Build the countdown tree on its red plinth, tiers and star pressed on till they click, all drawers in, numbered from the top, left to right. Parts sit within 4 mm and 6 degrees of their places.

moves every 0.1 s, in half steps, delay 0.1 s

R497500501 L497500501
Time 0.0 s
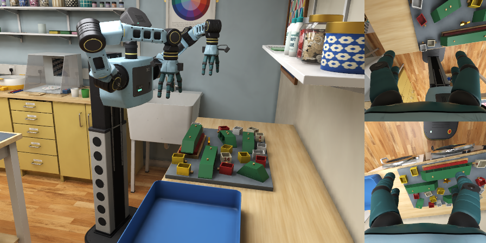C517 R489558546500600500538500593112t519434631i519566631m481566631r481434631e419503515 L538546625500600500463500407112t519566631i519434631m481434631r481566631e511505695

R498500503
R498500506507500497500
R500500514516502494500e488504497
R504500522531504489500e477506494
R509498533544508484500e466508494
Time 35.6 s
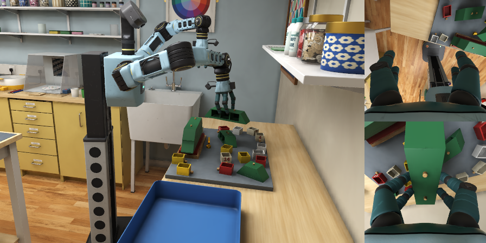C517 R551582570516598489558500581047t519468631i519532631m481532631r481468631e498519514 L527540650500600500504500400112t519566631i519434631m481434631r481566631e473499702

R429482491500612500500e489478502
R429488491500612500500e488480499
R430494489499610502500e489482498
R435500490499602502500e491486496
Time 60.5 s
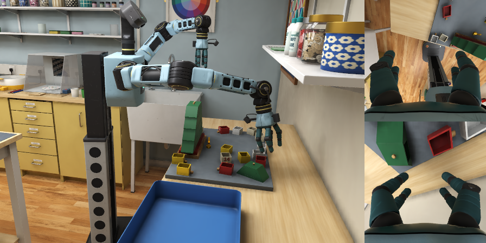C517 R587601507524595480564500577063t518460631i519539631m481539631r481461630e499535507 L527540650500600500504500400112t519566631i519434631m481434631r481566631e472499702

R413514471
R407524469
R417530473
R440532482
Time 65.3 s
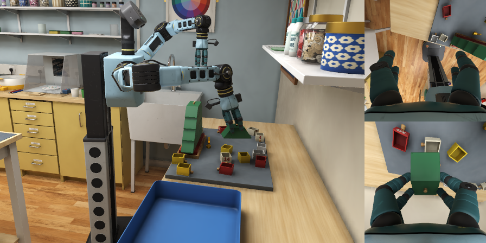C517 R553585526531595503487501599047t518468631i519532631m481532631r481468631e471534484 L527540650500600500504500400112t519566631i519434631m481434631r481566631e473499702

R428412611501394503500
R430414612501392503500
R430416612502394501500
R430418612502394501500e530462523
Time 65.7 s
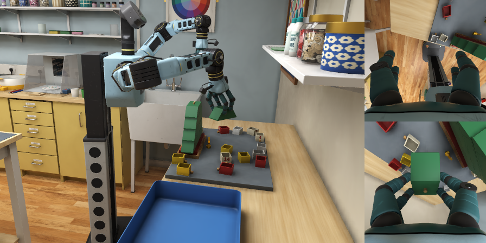C517 R542571544524595519434501575047t518468631i519532631m481532631r481468631e470531484 L527540650500600500504500400112t519566631i519434631m481434631r481566631e473499702

R437428602502404501500e534460528
R444444588502418501500e534466528
R458464566502438501500e529476524
R472484542502460501500
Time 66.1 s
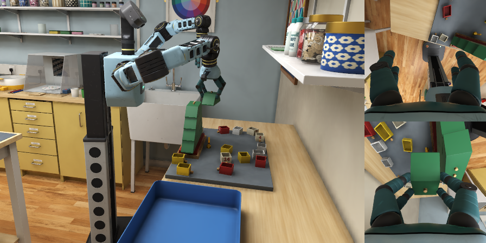C517 R532560559511595528406501534047t518468631i519532631m481532631r481468631e475525488 L527540650500600500504500400112t519566631i519434631m481434631r481566631e473499702

R484494523502478501500
hold
hold
hold
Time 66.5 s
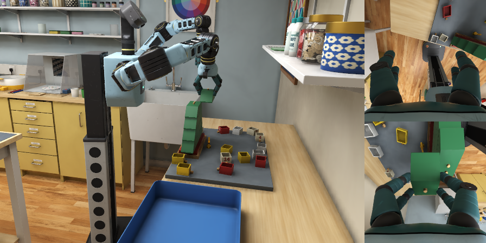C517 R530559563507595530402500521047t518468631i519532631m481532631r481468631e477524490 L527540650500600500504500400112t519566631i519434631m481434631r481566631e473499702

hold
hold
hold
R497500501
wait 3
R489500502
R478500504
R457502507
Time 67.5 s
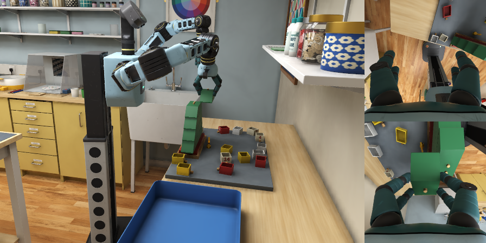C517 R529560563506595530402500521047t518468631i519532631m481532631r481468631e477524490 L527540650500600500504500400112t519566631i519434631m481434631r481566631e473499702

R441504509
R431508509503500499500
R433510510
R447512508
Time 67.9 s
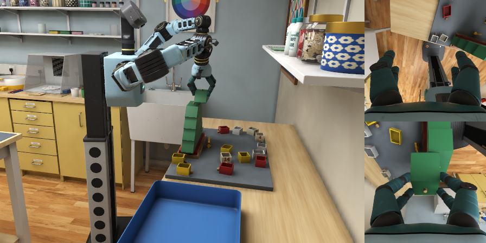C517 R522560565507595530402501521047t518468631i519532631m481532631r481468631e474526488 L527540650500600500504500400112t519566631i519434631m481434631r481566631e473499702

R464514507
R481514504
R491512503
R496510502
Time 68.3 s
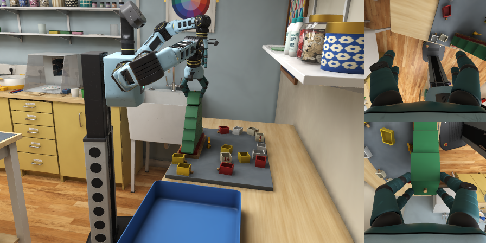C517 R515563566507595531402501521047t518468631i519532631m481532631r481468631e471528486 L527540650500600500504500400112t519566631i519434631m481434631r481566631e473499702

R497506501
hold
hold
hold
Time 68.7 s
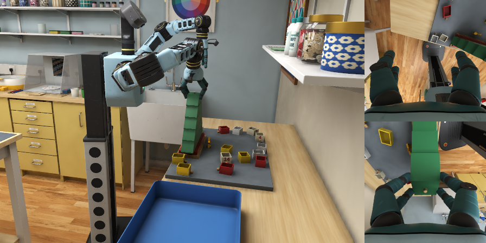C517 R515564566507595531402500521047t518468631i519532631m481532631r481468631e471528485 L527540650500600500504500400112t519566631i519434631m481434631r481566631e473499702

R497500501t500515496i500475493m500476493r500525493
R497504501t500526492i500461484m500461484r500539484
R497508501t501532488i500453477m500453477r500547476
R497512501
R497514501t500530489r500546477
R497518501i500454478m500454478r500545478
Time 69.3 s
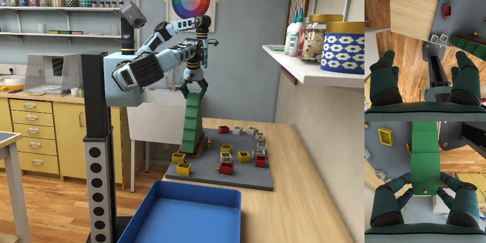C517 R515565566507595531402500521046t519470630i519532631m481531631r481469630e471528485 L527540650500600500504500400112t519566631i519434631m481434631r481566631e473499702

R497518501t500529490i500455479m500455479
R497518501r500544479
hold
hold
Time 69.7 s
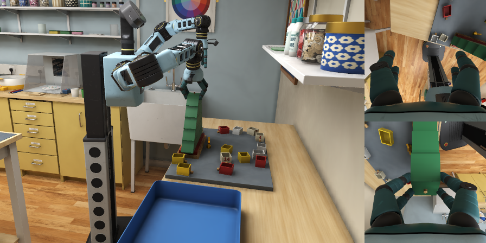C517 R515565566507595531402501521046t518470630i519532631m481531631r481469630e471529485 L527540650500600500504500400112t519566631i519434631m481434631r481566631e473499702

hold
R496508499
R496500499e499492502
R496496499
R496494499
R496494499
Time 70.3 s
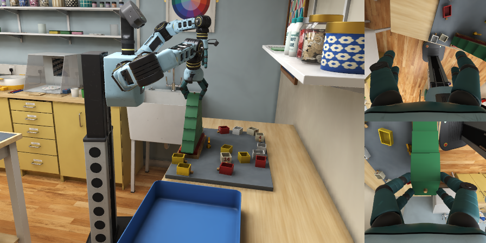C517 R515565566507595531402500521046t518470630i519532631m481532631r481469630e471528485 L527540650500600500504500400112t519566631i519434631m481434631r481566631e473499702

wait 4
R496498499t500528490i500456480m500456480r500543480
hold
hold
hold
R497498501
hold
hold
hold
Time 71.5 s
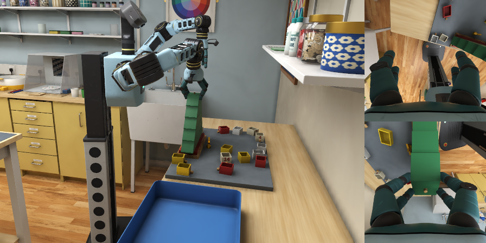C517 R515565566507595531402500521046t518470630i519532631m481532631r481469630e471528485 L527540650500600500504500400112t519566631i519434631m481434631r481566631e473499702

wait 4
Rt500523493i500463486m500463486r500536486
Rt500509498i500485497m500485497r500515497
Rt500499500i500501500m500501500r500499500
Rt500497500i500503500m500503500r500497500
Rt500496500i500505500m500505500r500496500
R497500501t500494500i500506500m500506500r500494500
Rt500494501r500494500
Rt500496501i500503500m500503500r500496500
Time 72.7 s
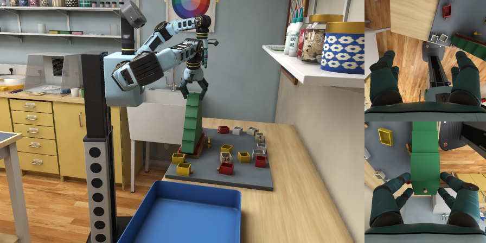C517 R515565566507595531402500521056t518465630i519536631m481536631r481465631e471528485 L527540650500600500504500400112t519566631i519434631m481434631r481566631e473499702

hold
hold
R497498501
R497488501
R497476501
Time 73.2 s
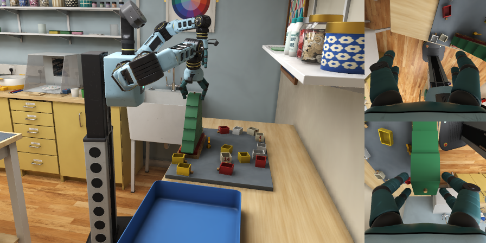C517 R515565566507595531402500521062t518461631i519539631m481539631r481461631e471528485 L527540650500600500504500400112t519566631i519434631m481434631r481566631e473499702

R497460501
R497448501
R497448501
R496458502
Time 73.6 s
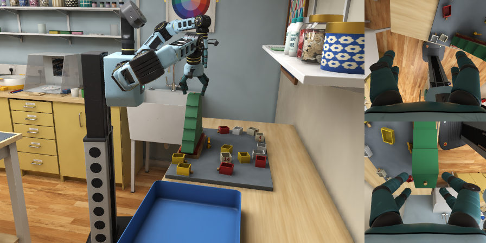C517 R515559566507595531402500521062t518461631i519539631m481539631r481461631e471526486 L527540650500600500504500400112t519566631i519434631m481434631r481566631e473499702

R496472502
hold
hold
hold
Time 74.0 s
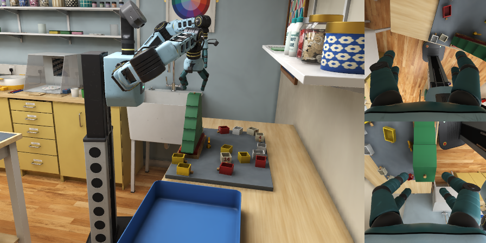C517 R515554566507595531402500521062t518461631i519539631m481539631r481461631e472524487 L527540650500600500504500400112t519566631i519434631m481434631r481566631e473499702

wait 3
R500500500
hold
hold
R497500501
hold
hold
R509500497494508501500t500502500i500496500m500496500r500504500
